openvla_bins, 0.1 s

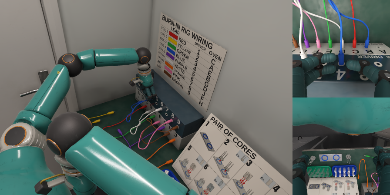R -138 238 503, -5 76 64, -52 -57 63, 126, tips 0 -75 146, 12 74 147, -12 74 147. L 7 -6 1073, 9 74 67, -45 -57 69, 18, tips 0 18 129, 12 -17 131, -12 -17 130. Base. Camera 840, 6 -76 -64

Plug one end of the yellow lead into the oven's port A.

128 128 128 128 128 128 255 128 128 128 128 128 128 128 128 128 116 124 126 128 129 128 36 128 128 128 128 128 128 128 128 128 128 128 128
